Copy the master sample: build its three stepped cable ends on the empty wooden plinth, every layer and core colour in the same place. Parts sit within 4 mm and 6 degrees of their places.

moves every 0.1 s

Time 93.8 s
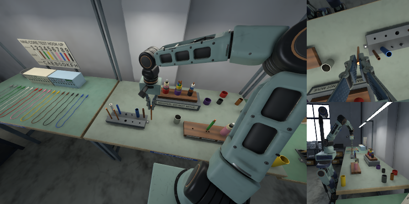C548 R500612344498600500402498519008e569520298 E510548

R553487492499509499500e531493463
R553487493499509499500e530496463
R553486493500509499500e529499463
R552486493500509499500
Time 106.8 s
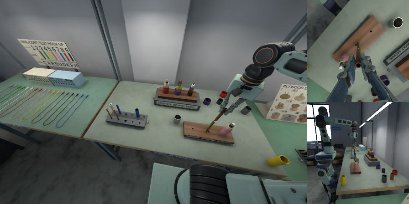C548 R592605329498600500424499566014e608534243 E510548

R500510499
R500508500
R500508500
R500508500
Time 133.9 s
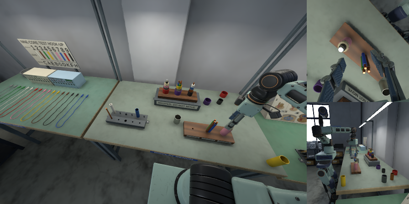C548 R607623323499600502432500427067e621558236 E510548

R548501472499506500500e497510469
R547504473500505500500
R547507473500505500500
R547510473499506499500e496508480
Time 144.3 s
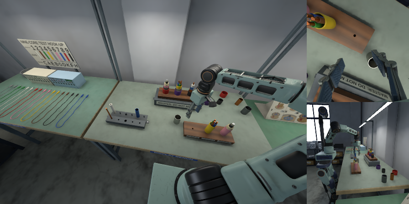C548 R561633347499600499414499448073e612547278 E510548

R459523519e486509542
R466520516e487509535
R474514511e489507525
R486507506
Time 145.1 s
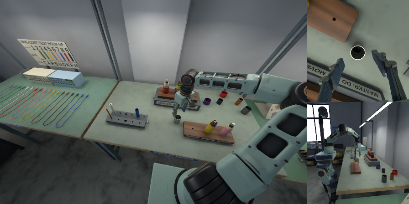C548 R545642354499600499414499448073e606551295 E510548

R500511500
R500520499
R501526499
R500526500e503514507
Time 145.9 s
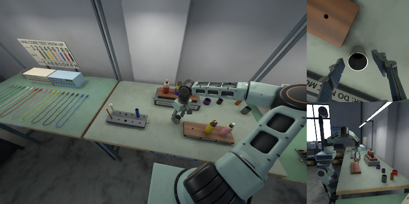C548 R545659354499600499414499448073e607558300 E510548

R500506500
hold
hold
hold
hold
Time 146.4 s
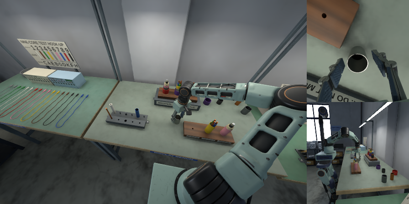C548 R545660354499600499414499448073e607559300 E510548

R501500500500500500464
hold
hold
hold
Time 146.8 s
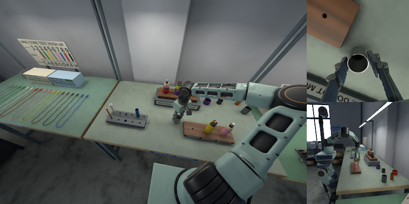C548 R545660354499600499414499448046e607559300 E510548

hold
hold
R500497500
R500487500
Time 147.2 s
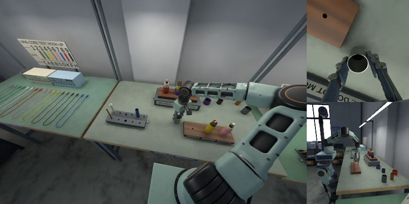C548 R545659354499600499414499448046e607558300 E510548

R501475500e502490491
R507464496e504486483
R516459493e507482474
R525461489
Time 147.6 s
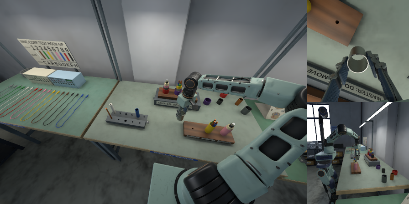C548 R550643352499600500414499448046e608552292 E510548

R531465486
R533467484e511489462
R534467484e510492462
R534468485e508493463
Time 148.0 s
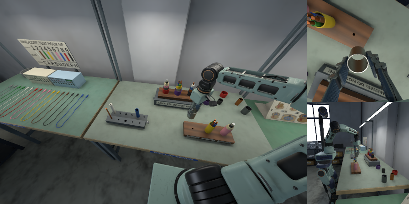C548 R563630346498600500415499448046e613546275 E510548

R534468485e505493465
R536469484e504494465
R538472483e504497466
R540481482e505503468
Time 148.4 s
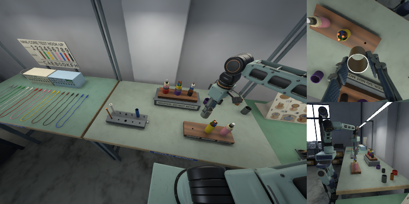C548 R580615338498600501415499448046e615545259 E510548

R541489482
R535495485
R526497488
R514499494
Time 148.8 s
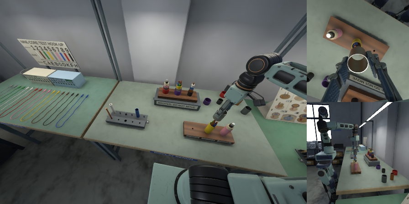C548 R594613332498600500415499448046e616547247 E510548

hold
hold
hold
R500512499
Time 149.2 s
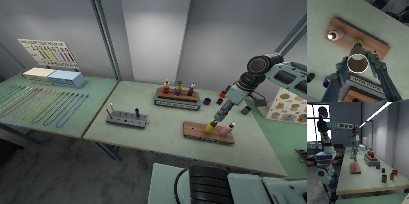C548 R594614332499600500415499448046e616546247 E510548

R500524498e506512500
R500529499
R500529500
R499523501
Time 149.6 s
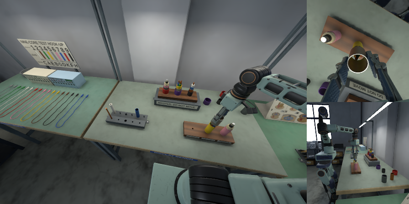C548 R594626331499600500415499448046e619551247 E510548

R499517500
R500513499
R501512500e504509501
R500515500
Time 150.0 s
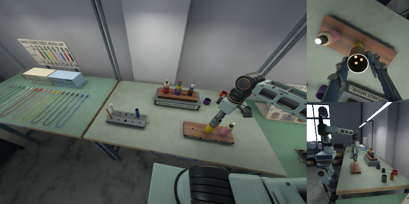C548 R594632331498600500415499448046e620554248 E510548

R500521500
R500526500
R500529500e506514503
R500529500e506516503
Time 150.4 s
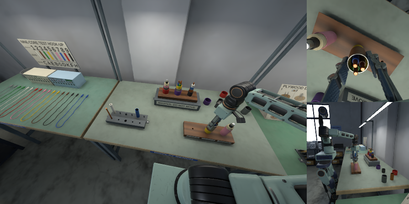C548 R594645331498600500414499448046e622559249 E510548

R499527500
R499521499
R500513500500500500514
R501506500
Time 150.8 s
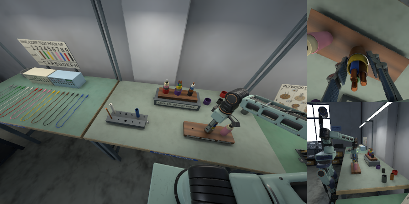C548 R594652331499600500415499448053e624563251 E510548

R500502500
hold
hold
hold
R500486500
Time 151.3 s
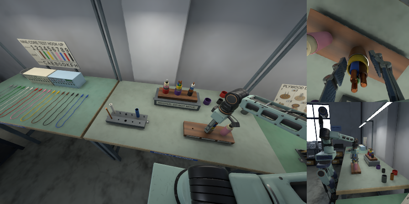C548 R594653331499600500415499448060e624563251 E510548

R500471501e496488496
R500463500e495486495
R500461500500500500467e494484495
R499458500e493482496
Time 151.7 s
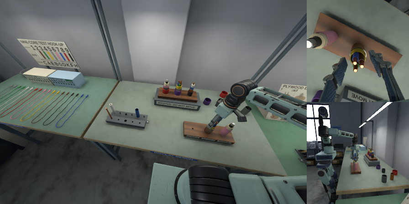C548 R594638331499600500415499448059e621557248 E510548

R495458501e492481499
R479467503e492482508
R462478506e491483518
R451489507e491484526
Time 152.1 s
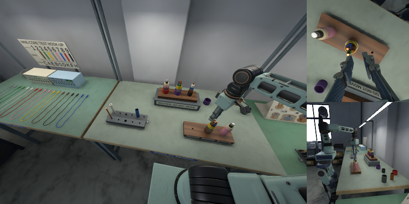C548 R585624333499600500414499448027e618549251 E510548

R445496508e490485532
R445499508e489487534
R445499508e487488536
R445499508
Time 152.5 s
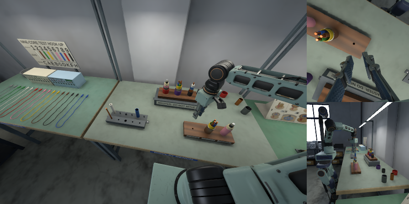C548 R561622336500600499414499448027e613542266 E510548

R445499508
R446499508e478489538
R445499508e476492540
R445500508e473492539
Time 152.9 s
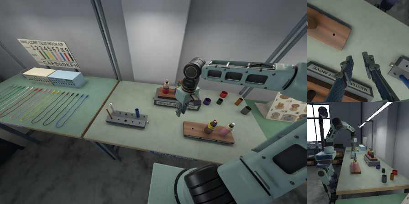C548 R538622340500600499414499448027e602536284 E510548

R445499508e469491538
R445499508e466492536
R446499509e464495534
R445499508e462497533
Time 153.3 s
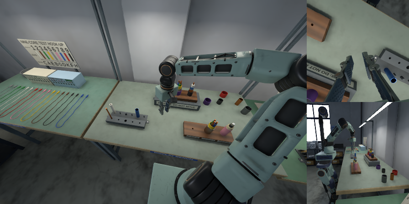C548 R513621344500600499414499448027e587533300 E510548

R445499508e461498531
R445498508e459500529
R446499508e458503526
R446499508e457505525
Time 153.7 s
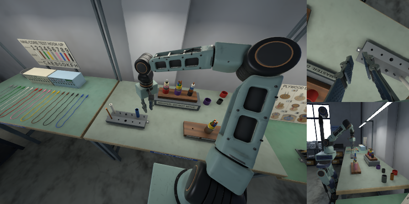C548 R489621347500600498414499448027e568533314 E510548

R446499508e457506522
R445499508e454508520
R446499508e454511517
R446499509e453512514
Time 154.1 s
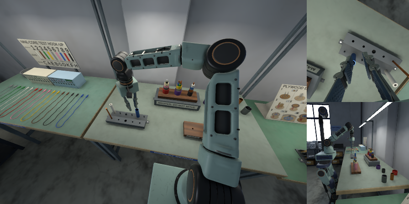C548 R466621351500600498414499448027e547537324 E510548

R446499509e452513511
R445499508e451516509
R445499508
R446500508
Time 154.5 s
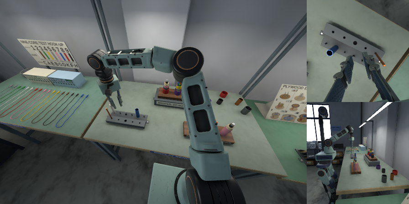C548 R442621355501600498415499448027e524544328 E510548

R449500508
R457499507e457518495
R468499506e467516495
R483500504
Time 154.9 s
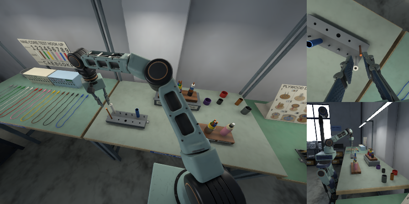C548 R423621358501600498414500448027e504552326 E510548

R495500502
hold
hold
R500510500
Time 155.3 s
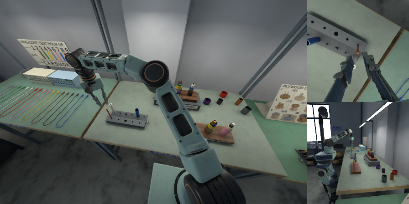C548 R422621358500600499415500448027e503552326 E510548

R500521500
R500527501
R500527501
R500522500
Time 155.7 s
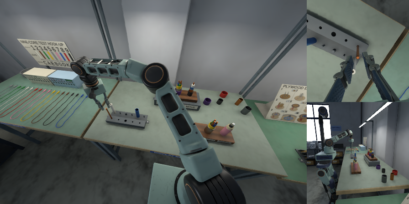C548 R421631358500600499415500448027e503555327 E510548

R501518500
R500515501
R500511500e502507504
R500506499
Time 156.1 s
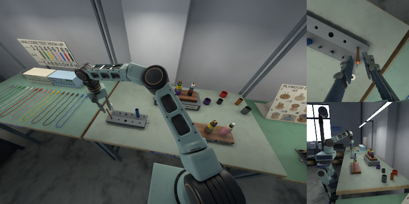C548 R422638358500600499415500448027e503558329 E510548

hold
hold
hold
R500500500500500500473
hold
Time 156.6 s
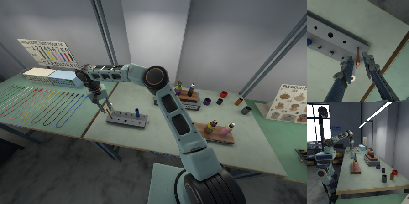C548 R422638358500600499415499448027e504559329 E510548

hold
hold
hold
hold
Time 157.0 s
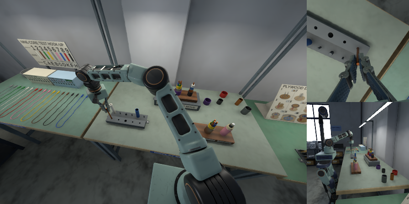C548 R422638358500600499415499448008e504559329 E510548

R500492500
R501478500
R511471498
R529474495
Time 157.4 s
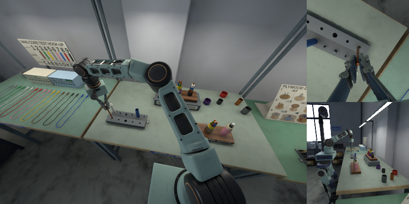C548 R425630358500600499415500448008e506554328 E510548

R544482494e547476503
R552491493e553480503
R555497493e554482500
R556498492e553482496
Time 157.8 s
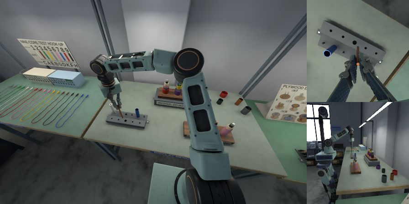C548 R447625354499600500415499448008e528544328 E510548

R555498492e550483492
R556498492e550485489
R555498493e549487486
R555498493e547488482
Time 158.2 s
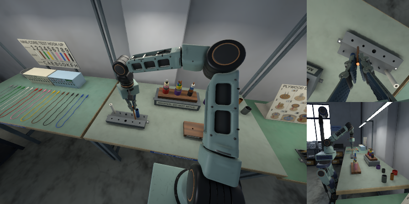C548 R471624351499600499415499448008e550537323 E510548

R555498492e546489479
R555497492e545492477
R555498492e544494475
R555498493e543496473
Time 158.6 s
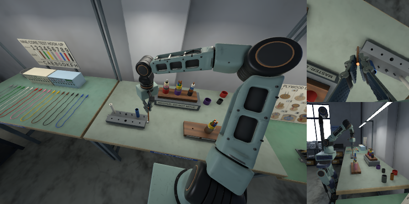C548 R495623347499600499415499448008e571533312 E510548

R555498493e542497471
R555498493e540500468
R554498493e538502467
R554498493e536504465
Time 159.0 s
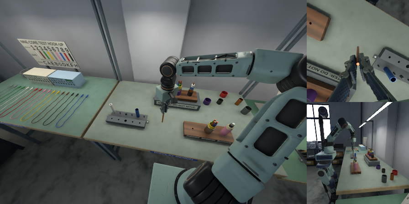C548 R519622343498600500415498448008e589533298 E510548

R555498493e534506464
R555498492e532508463
R555498492e529509461
R555498492e525510461
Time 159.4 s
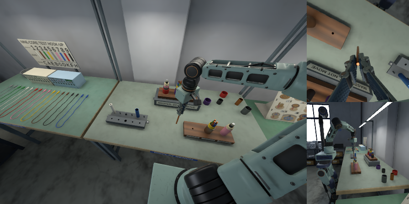C548 R543621340498600500415498448008e604536281 E510548

R555498493e523511462
R554498493e519512464
R548498494e515511468
R539498495
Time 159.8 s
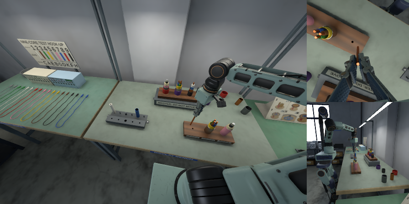C548 R565620337498600500415498448008e612542264 E510548

R525499497
R511500499
hold
hold
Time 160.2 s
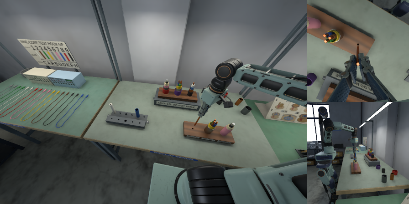C548 R570620336499600500415499448008e614543260 E510548

hold
R499512500
R499523499
R500522499
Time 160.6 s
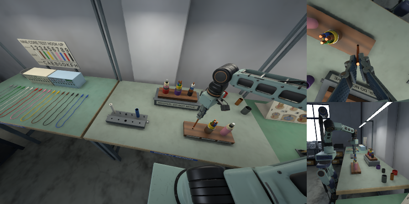C548 R570627336499600499415499448008e614544261 E510548

R500515499e505508502
R499510500
R500509500
R500509500
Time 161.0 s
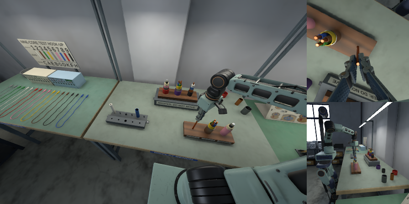C548 R570632335499600500414499448008e616546262 E510548

R500508500
hold
R500501500
hold
hold
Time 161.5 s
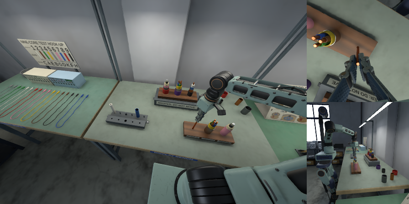C548 R570634336499600500415499448008e616547263 E510548

R500504500
R499507500
R499508500
R500506500500500500514
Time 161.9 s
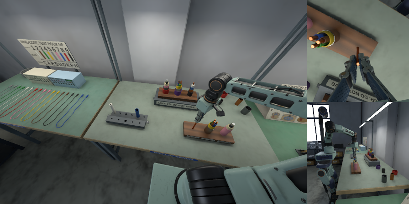C548 R569636336499600500415499448008e616547264 E510548

R500504500
hold
hold
hold
